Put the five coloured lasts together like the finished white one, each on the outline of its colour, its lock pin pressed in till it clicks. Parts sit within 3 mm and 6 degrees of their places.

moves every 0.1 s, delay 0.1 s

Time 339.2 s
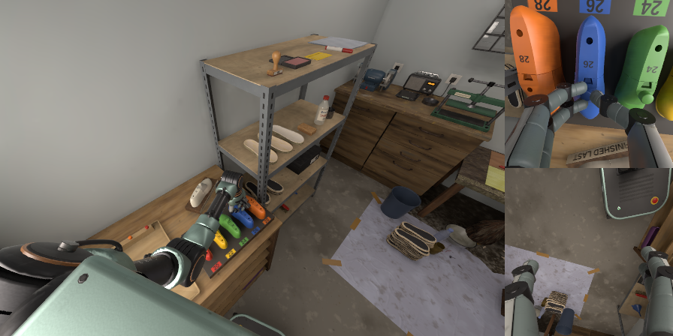C546 R576681237509600497414510549126t500425646i512574647m488574647e549610163 L485685368506600506427508432003t500510644i512489646m488491645e454622290

L499500498t500510502i500492501m500490502
L499498499i500492502m500491502
L499497499t500503501i500493502m500496501
L499495499i500494501m500499500
L500490499i500499500
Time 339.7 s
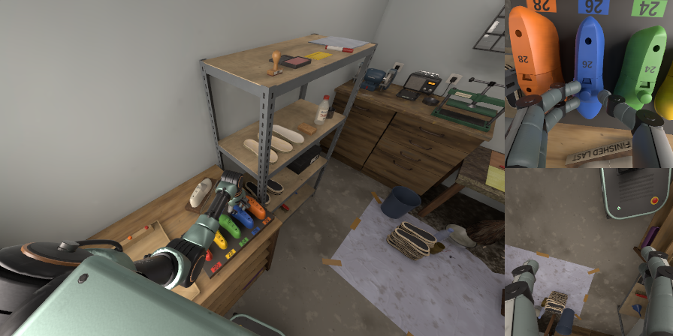C546 R576681236509600497414510549126t500425646i512574647m488574647e549610163 L485685367506600505427508432023t500520646i512480647m488481647e454622289

L498485499i500502500
L488483497
L475485495
L460490493
L449494491
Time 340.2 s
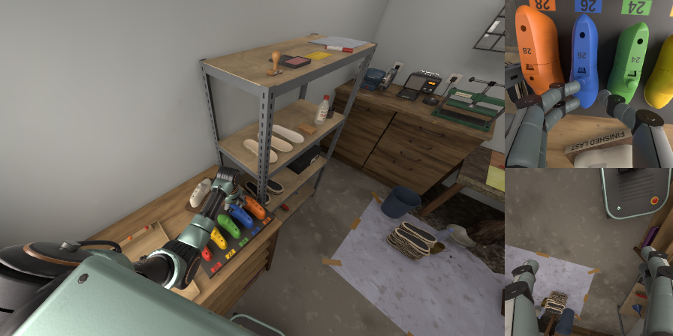C546 R576681236509600497414510549126t500425646i512574647m488574647e549610162 L478678366505600506427508432022t500520646i512481647m488481647e445623287

L442499490
L439501490
L437503489500501500500
L437503489
L436503488
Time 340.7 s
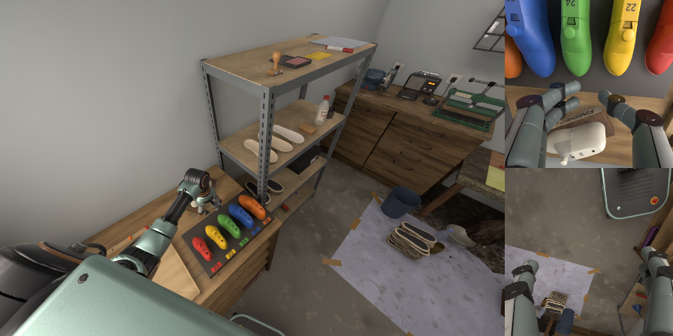C546 R577681236509600497414510549126t500425646i512574647m488574647e549610163 L447678361505600506427508433022t500520646i512481647m488481647e415618282

L438503489
L439504489
L438504489
L437504489
L438504489
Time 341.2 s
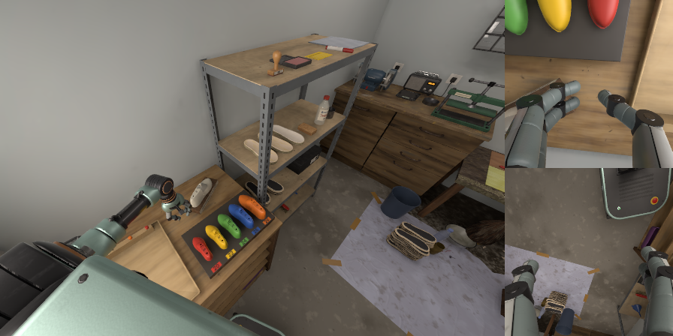C546 R577681236510600497414510549126t500425646i512574647m488574647e550610163 L417680357506600505427508433022t500520646i512481647m488481647e393605279

L438504489500501500500
L441504490
L447505491
L453506491501500500500
L465507493
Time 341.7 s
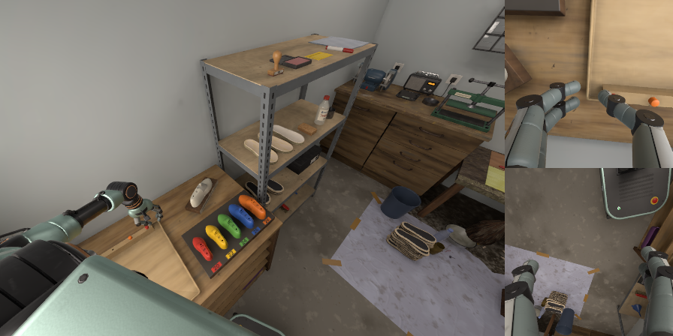C546 R577681237510600497414510549126t500425646i512574647m488574647e550610163 L385683352506600505426508433022t500520646i512481647m488481647e380590278

L475508495
L488505497
hold
hold
hold
